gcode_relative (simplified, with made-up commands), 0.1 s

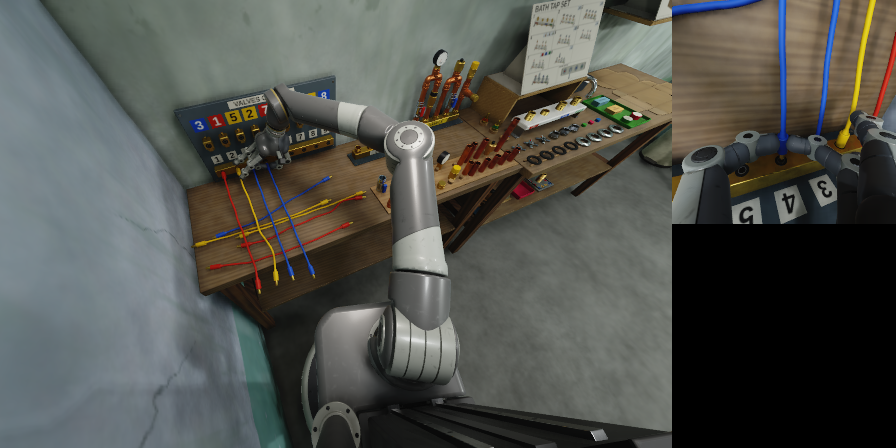R 718 328 61, 9 36 -93, -29 90 32, 6, tips 0 -17 157, 30 95 176, 0 12 160, -30 105 172. Base. Camera 11 149 691, 56 -6 -83, -11 -99 0

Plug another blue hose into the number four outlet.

G91 G1 X3.0 Y0.9 Z0.0 A0.0 B0.0 C0.0 S0.0
